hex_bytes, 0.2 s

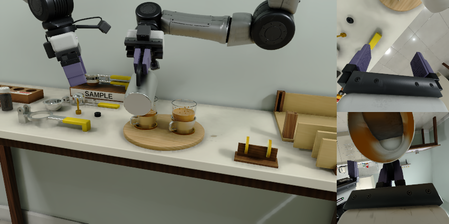R -62 126 681, -6 60 -80, 100 0 -7, 10. L -220 155 682, 25 97 7, 28 0 -96, 94. Base. Camera 331, 1 34 94, 100 -4 0

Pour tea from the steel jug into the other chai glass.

80980A7E080C7B97EEFFF80080080080080080000F800800800
